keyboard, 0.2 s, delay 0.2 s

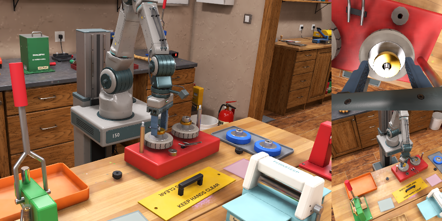R 7 471 1141, 0 100 -1, -44 0 -90, 60. Base. Camera 599, 2 33 94, 100 -7 0

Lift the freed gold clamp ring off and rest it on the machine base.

> x40
